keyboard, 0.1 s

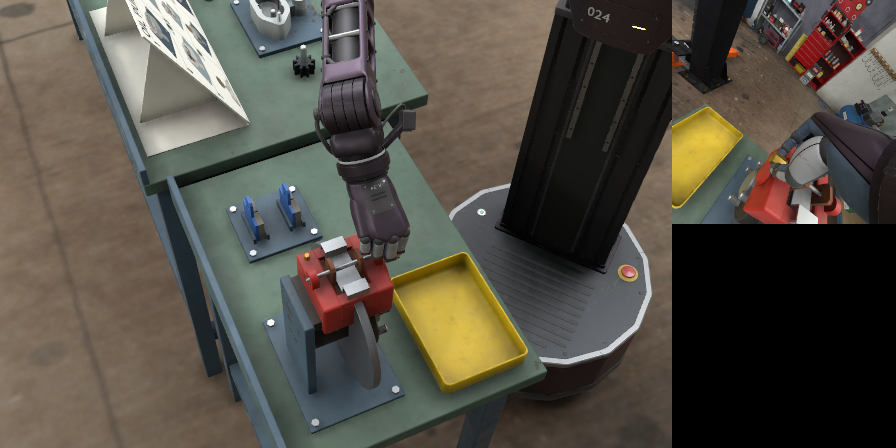R 65 923 629, 0 100 0, 39 0 -92, 2, tips 13 28 104, 14 48 105, 5 37 60, -8 34 53, -18 33 49. Base. Camera 1952, 0 81 59, 100 0 0

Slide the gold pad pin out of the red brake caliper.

> d2 w1 x2 ring 0 0 -1 little 0 0 -1
